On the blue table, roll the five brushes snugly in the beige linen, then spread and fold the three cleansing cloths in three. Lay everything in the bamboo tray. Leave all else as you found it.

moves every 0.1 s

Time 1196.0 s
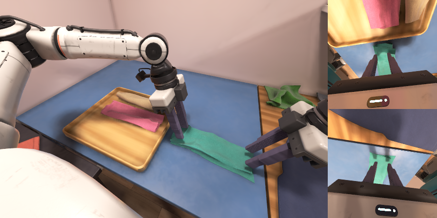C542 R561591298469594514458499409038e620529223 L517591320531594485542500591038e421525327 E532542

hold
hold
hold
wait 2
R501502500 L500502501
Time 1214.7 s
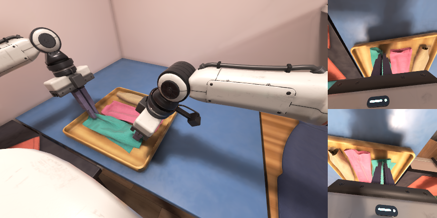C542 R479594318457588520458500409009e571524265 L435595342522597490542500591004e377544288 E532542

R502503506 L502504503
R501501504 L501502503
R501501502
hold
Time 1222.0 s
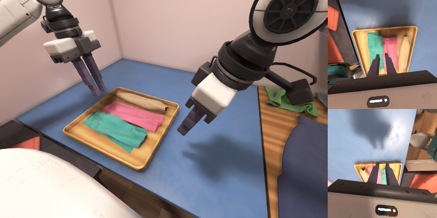C542 R517568305474594520437499422026e593505247 L447569345516599494534500594024e386536303 E532542

R553489484495514496500e524491472 L508490499499497498500
R553491485495514496500e523492471 L508492499
R553492485495515496500e521494471 L507493499500498499500
R554492485495515496505e519496471 L507494499500498499504
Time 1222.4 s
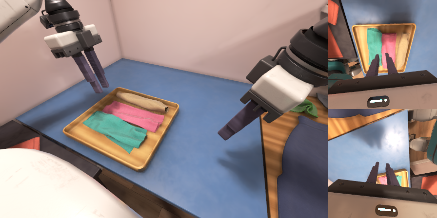C542 R541564298483597519421498438031e603501233 L450565344518598494530500595028e387534305 E532542

R554492485495515496500e517497471 L507494499500498499500
R553492485495515496503e515498473 L507494500499498499500
R549492486495515496500e512498475 L506494500499498499500
R545493487496513497500 L505494499500498500500e503493501
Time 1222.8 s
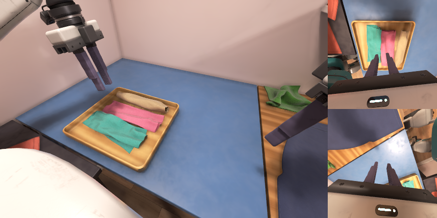C542 R563560292492599515410499457034e610501221 L453562344520598494527500596028e389533306 E532542

R535494490497510497500 L504496499500498500500
R524496493498507498500 L504497500
R511498497
R504500499499501499500
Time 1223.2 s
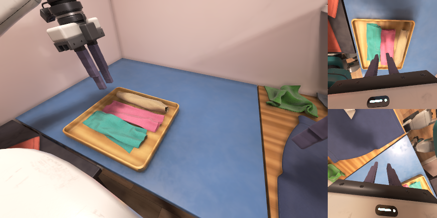C542 R572559289495599513406500465034e613501215 L454561344520598494526500597028e389531307 E532542

hold
hold
E498500
E484499
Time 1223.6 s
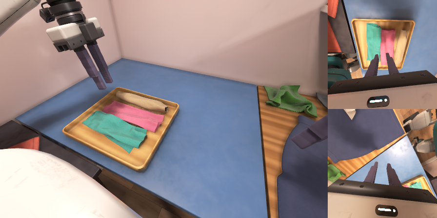C542 R572559290495599513406500465034e613501217 L453561344520598494525500597028e389531306 E532542

E458497
E425495
E395494
E371493
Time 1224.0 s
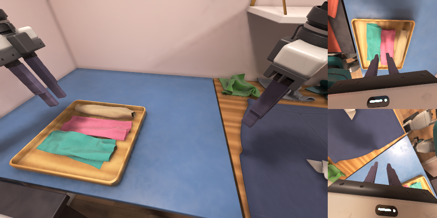C541 R547559309491599511423500436034e610501254 L418562321521598501492500600028e369532264 E512541

E358492
E357491
E368492
E390493
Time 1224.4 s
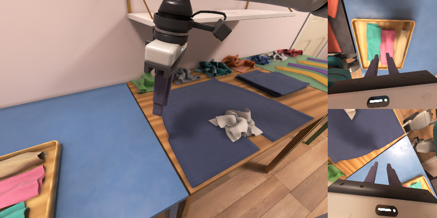C539 R492560321487599504474500403034e576502312 L380563256516598513436500577028e372533182 E477539

E421495
E455497
hold
hold
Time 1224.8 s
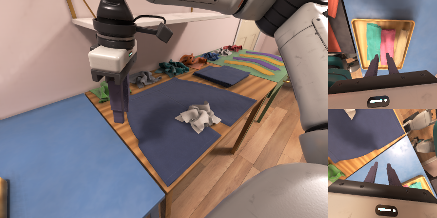C538 R473560317486599501495500400034e556502325 L376563230513598516422500562028e385533156 E465538

hold
hold
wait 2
R506501506
R514502512500501499500
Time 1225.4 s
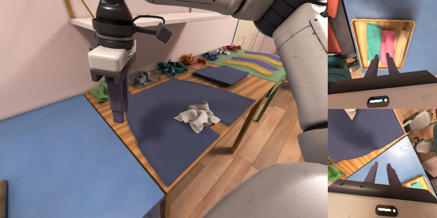C538 R474560318486599501495500400034e557503326 L376563229513598516421500562028e385533155 E465538

R524503520500502499500 L501499500
R531504526500502498500e527509501
R536505530500502498500e529510500
R538505533500502498500e530512499
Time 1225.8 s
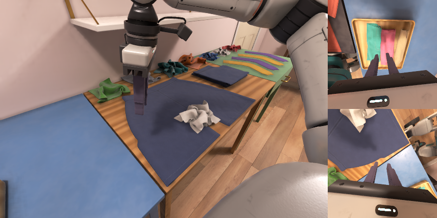C538 R486562328488599501492500400034e568507326 L376563229513598516421500562028e385533155 E465538

R539505534500503497500e529513498
R539505534500503497500e526514498
R539506533500503497500e524513497
R539507533500503498503e522512496
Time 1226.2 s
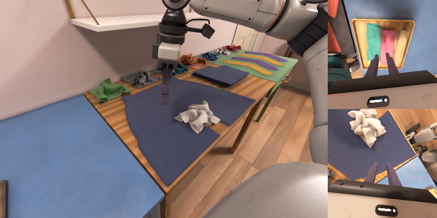C538 R504565344492600501488500401034e581513325 L376563229513598516421500562028e385533155 E465538

R539508533500502498500e520512496
R539510533500503497500
R538512533500503497500
R538514533500503497505
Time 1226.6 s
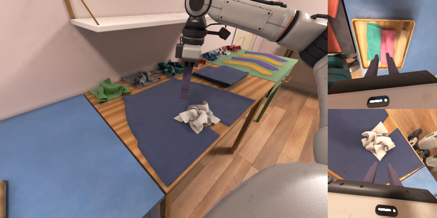C538 R521569358495600500484499401037e589520324 L376563229513598516421500562028e385533155 E465538

R538514533501503497500
R538513532501503497500e508506497
R535512530500502498500
R532511528500502498500
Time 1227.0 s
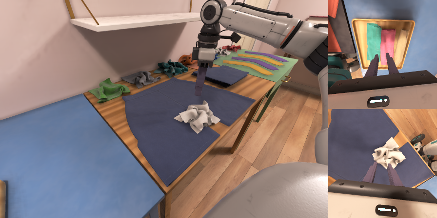C538 R537575373498600500480499402039e593523323 L376563229513598516421500562028e385533155 E465538

R525509521500502498500
R516506514
R508503507501501499500
hold
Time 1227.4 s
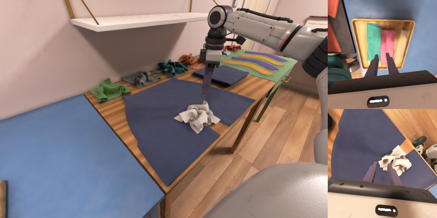C538 R545578379500600499478499402039e593525323 L376563229513598516421500562028e385533155 E465538

hold
hold
R501501497501502501500
R503503493501505502500
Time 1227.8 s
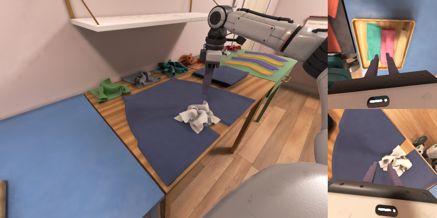C538 R546578379500600500476500403039e594525322 L376563229513598516421500562028e385533155 E465538

R506504488502508504500 L500500500
R508506485503511506500
R510507482503513507500
R511507481502514507497
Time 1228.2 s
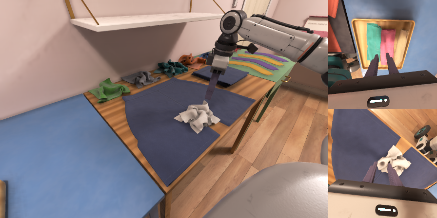C538 R549581372492600505461502408039e605531316 L376563229513598516421500562028e385533155 E465538

R510508481502514507500
R509510481503514507500
R508513482503514506500
R507515484503514506500
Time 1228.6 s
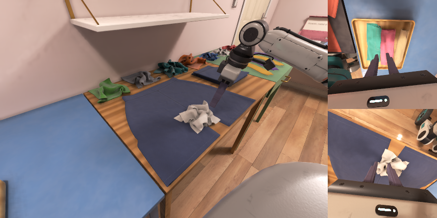C538 R553585364484598513442501419036e615541305 L376563229513598516421500562028e385533155 E465538

R505516487503513505500
R504516489504512505500e511520479
R502514492503509504500e508518483
R501510494502506503497
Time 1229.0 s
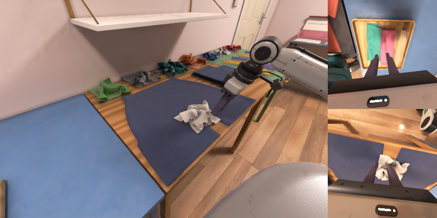C538 R555592359480595522428501431036e621550295 L376562229513598516421500562028e385533155 E465538

R500505497500503501497
hold
R500500500500500500497
hold
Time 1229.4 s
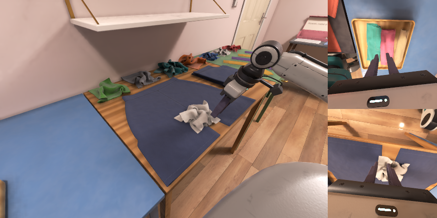C538 R555593358479595523426500433033e622551294 L376563229513598516421500562028e385533155 E465538

hold
hold
R500502499
R499505499501500499500
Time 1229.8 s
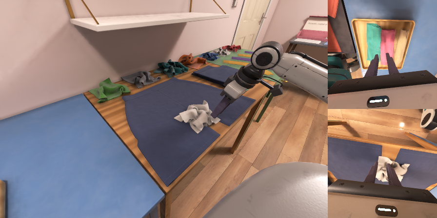C538 R555594358479595523426500433033e622551294 L376563229513598516421500562028e385533155 E465538

R499508498503500498500
R498509498503500498500
R498509498503500498500
R498509498
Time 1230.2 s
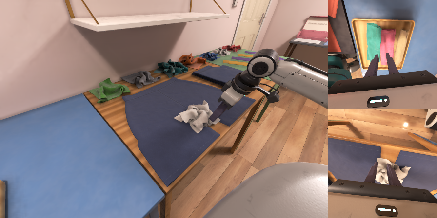C538 R554598357483595528426506433033e622552292 L376563229513598516421500562028e385533155 E465538

R499507498501500499500
R500506499
R500505500
R500504500
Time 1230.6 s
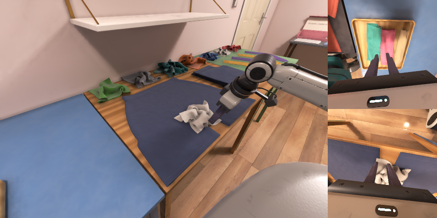C538 R554600357483595528426507433033e623552292 L376563229513598516421500562028e385533155 E465538

R500503500501500500497
R500502500
hold
R500502500499500500509
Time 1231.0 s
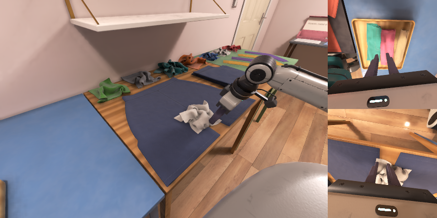C538 R554601357483594529426507433030e623552291 L376563229513598516421500562028e385533155 E465538

hold
hold
hold
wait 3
R501501500500500500495
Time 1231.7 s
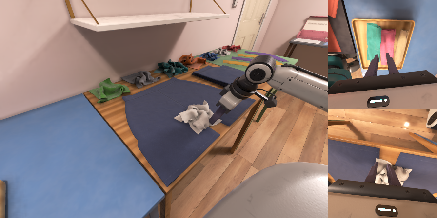C538 R554601357483594528426507433032e623552291 L376563229513598516421500562028e385533155 E465538

hold
R500502500
hold
R500501500500500499500
